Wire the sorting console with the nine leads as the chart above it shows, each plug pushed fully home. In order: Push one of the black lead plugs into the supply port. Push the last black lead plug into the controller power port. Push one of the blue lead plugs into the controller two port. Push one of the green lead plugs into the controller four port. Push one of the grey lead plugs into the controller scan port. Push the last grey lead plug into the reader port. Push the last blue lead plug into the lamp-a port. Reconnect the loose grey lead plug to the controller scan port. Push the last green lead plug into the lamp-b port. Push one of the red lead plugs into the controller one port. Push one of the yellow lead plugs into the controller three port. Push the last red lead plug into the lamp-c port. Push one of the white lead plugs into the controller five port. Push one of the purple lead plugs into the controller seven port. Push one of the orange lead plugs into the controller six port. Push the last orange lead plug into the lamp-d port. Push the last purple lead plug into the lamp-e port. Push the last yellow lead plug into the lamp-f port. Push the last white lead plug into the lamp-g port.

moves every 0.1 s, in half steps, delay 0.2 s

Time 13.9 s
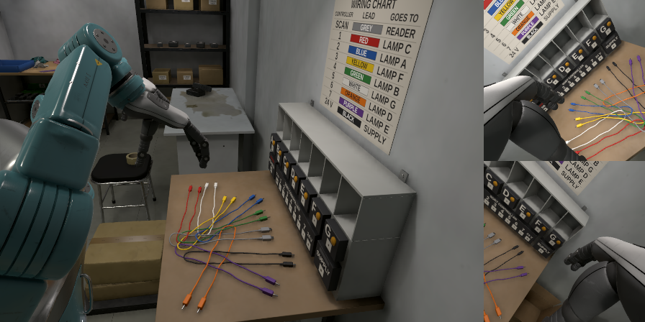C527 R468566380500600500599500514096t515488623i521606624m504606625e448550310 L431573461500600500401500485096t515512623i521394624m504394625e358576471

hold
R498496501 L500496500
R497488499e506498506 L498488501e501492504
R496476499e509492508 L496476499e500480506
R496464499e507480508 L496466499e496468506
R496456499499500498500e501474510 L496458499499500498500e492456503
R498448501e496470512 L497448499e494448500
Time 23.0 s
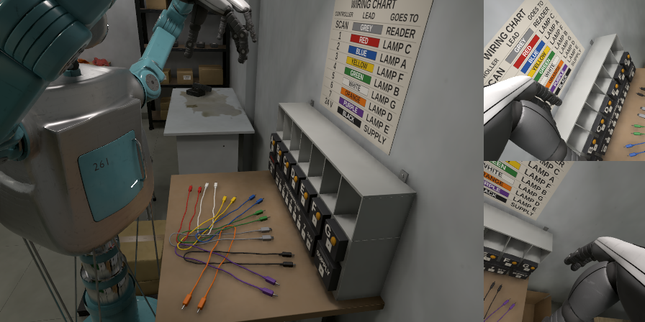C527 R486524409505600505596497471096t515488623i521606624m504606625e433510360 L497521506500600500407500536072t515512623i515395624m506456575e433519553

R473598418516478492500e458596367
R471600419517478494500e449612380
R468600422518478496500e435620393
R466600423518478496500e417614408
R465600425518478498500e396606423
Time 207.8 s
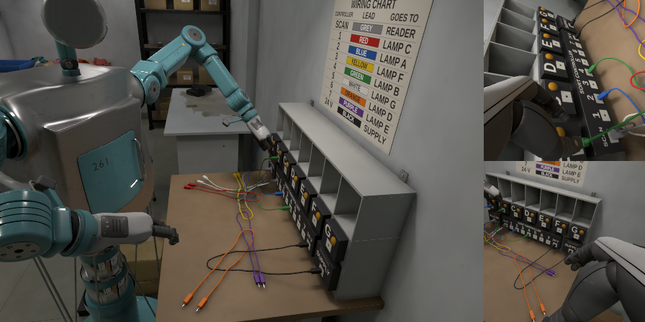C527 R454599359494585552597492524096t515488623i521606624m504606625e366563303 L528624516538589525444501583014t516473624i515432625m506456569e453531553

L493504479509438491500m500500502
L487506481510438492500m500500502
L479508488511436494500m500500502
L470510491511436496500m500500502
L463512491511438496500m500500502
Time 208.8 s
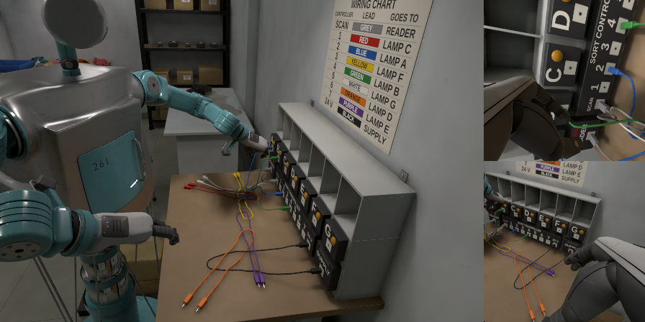C527 R454599359494585552597492524096t515488623i521606624m504606625e366563303 L518627509503581559400502503014t515474624i515432625m506457574e459591548

L487504500502488499500
L487504500502488499500e508504493
L487504500503490501500e511498494
L491504491502492499500e522484495
L492504482500494500500e541452497
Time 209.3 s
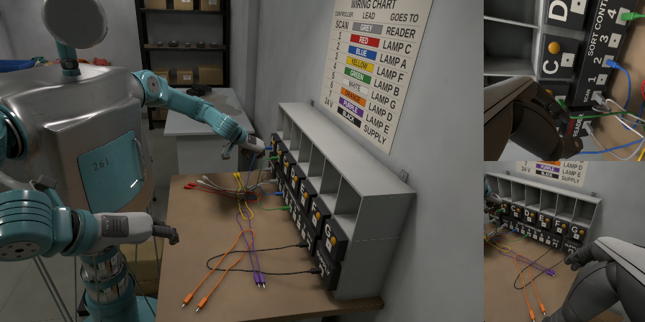C527 R454599359494585552597492524096t515488623i521606624m504606625e366563303 L514628510498580560400502493014t515474624i515432625m506457574e460594545

L490504495502490499500e549422503
L484506509503486501500e542416505
L477508514501484504500e536424494
L475510508501484504500e534436489
L476510504503482501500e534446482
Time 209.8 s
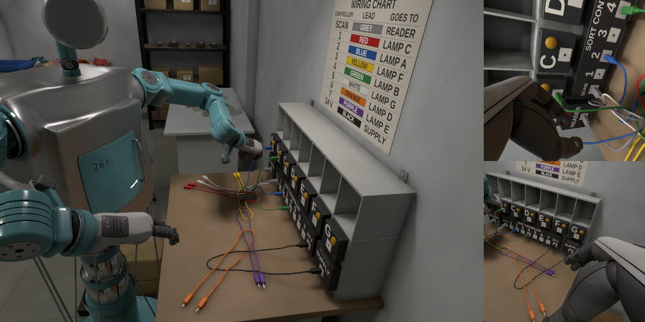C527 R454599359494585552597492524096t515488623i521606624m504606625e366564303 L511629509492579561401503484014t515474624i515432625m506457574e470581544

L478508503503482501500e532452477
L478506505503484501500e527458479
L478508505503484501500e523468480
L478508503503484501500e519478481
L465514503503478503500e523480473
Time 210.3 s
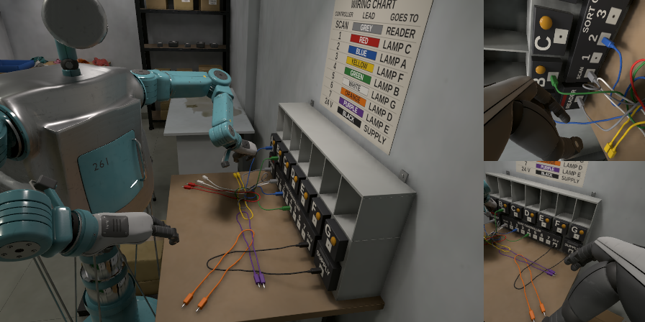C527 R454599359494585552597492524096t515488623i521606624m504606625e366563303 L504631510482577561405502469014t515474624i515432625m506457574e478567540

L434528511506460504500e529484461
L407540518508444506500e527498461
L396548522508440506500e515522474
L392552523507442508500e499540496
L391554526505442509500e489542510
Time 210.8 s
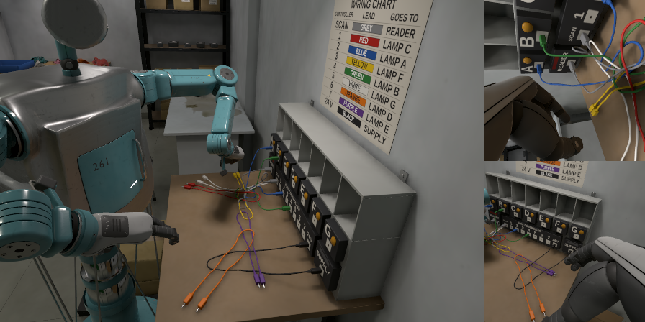C527 R454599359494585552597492524096t515488623i521606624m504606625e366563303 L487638512460574555420502439014t515474624i515432625m506457574e484562532

L395554527505444509500
L401552525504448507500
L411550523503454508500
L429548520500464506500
L449544513499474504500
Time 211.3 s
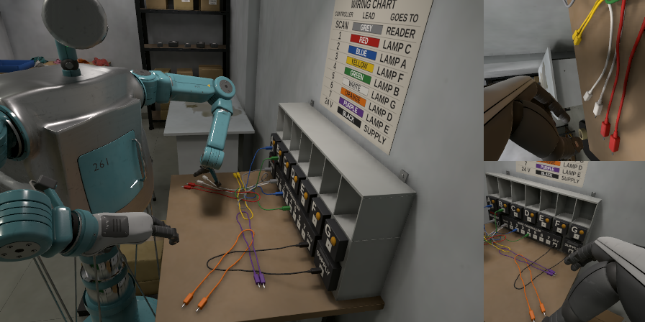C527 R454599359494585552597492524096t515488623i521606624m504606625e366564303 L459652518434568531459502409014t515474624i515432625m506457574e482573534

L475538506
L492530503500496500500
L500516500
hold
L502500499
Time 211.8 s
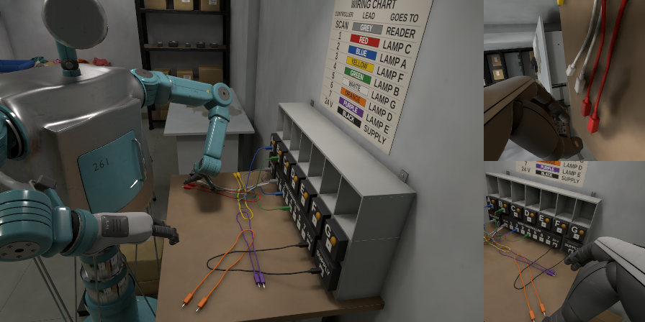C527 R454599359494585552597492524096t515488623i521606624m504606625e366563303 L449662520428566521473501404014t515474624i515432625m506457574e479578536

hold
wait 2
L499520496499500503500
L499540490499498503500
L499544492e512522473
L499534496
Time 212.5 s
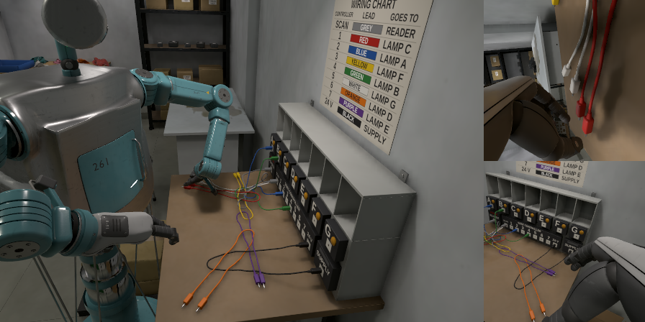C527 R454599359494585552597492524096t515488623i521606624m504606625e366563303 L449665519427566520473501404014t515474624i515432625m506457574e479580535

L498520494
L496508489
L496504489498500501500
L496500487t501501501
L497486491t501499500i501504499
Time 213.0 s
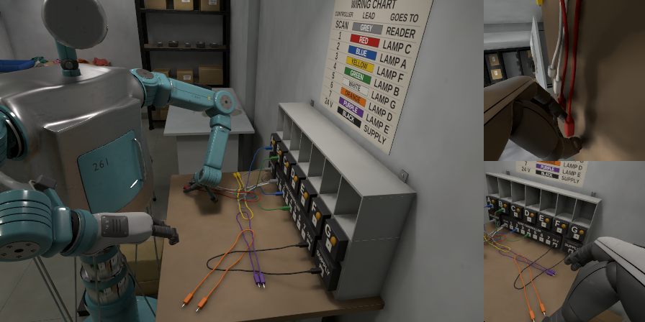C527 R454599359494585552597492524096t515488623i521606624m504606625e366563303 L449670517427565520474501403014t514473624i515431625m506457574e481584530

L499472496t501494499i501508498m500500498
L503474508t501500500i500501500m500500501
L503484514t500502501i499498501m500500501
L501492510
Lt500502500i500499500
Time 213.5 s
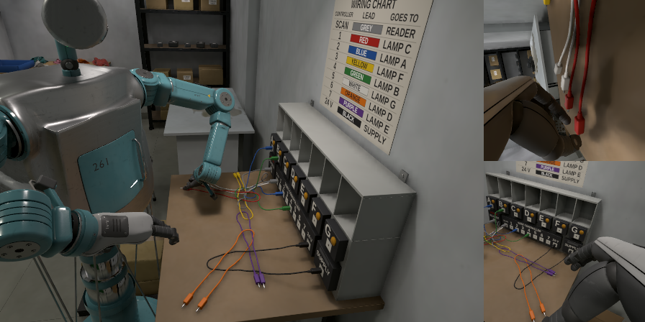C527 R454599359494585552597492524096t515488623i521606624m504606625e366564303 L449666517427566520474500403010t515471624i515435625m506457574e481582531

hold
hold
hold
L501512502500494500500
L501522504500490500500
L499524504500488500500
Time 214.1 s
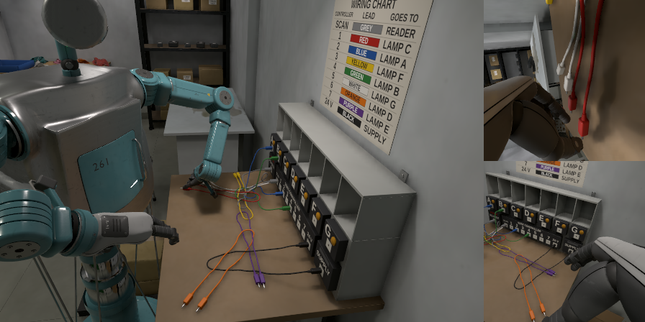C527 R454599359494585552597492524096t515488623i521606624m504606625e366563303 L449665517427565519474500403014t515474624i515433625m506457574e480581532

L499520503500490500500
hold
L500504500
hold
hold
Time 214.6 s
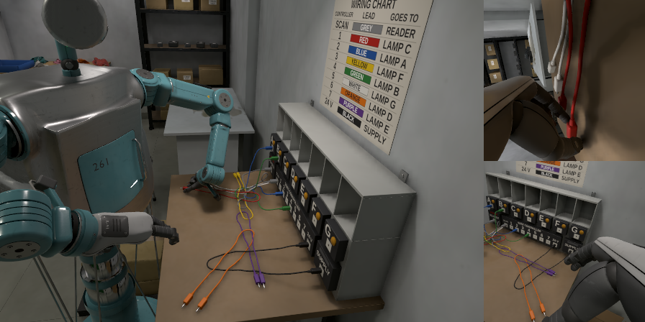C527 R454599359494585552597492524096t515488623i521606624m504606625e366563303 L449670518425565514482500402014t515474624i515433625m506457574e480583532

Lt500495500i500504500
L500500500
hold
Lt500496500i500504500
Lt500497500i500504500
Lt500497500i500504500
Lt500496500i500505500
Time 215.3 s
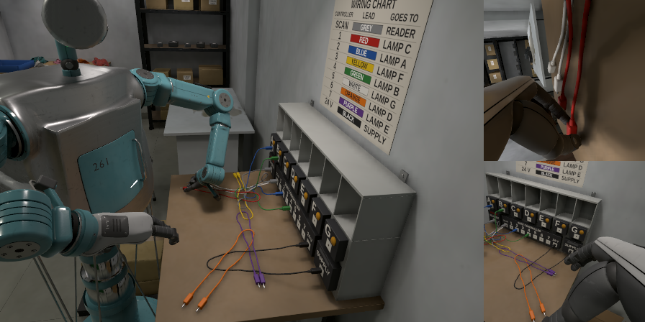C527 R454599359494585552597492524096t515488623i521606624m504606625e366564303 L449670518426565514482500402008t515469624i515436625m506457574e480583532

Li501505500
Lt500498500
Lt501496499i501505498m500500499
Lt501491497i502510496m500500497
Lt501487496i502513495
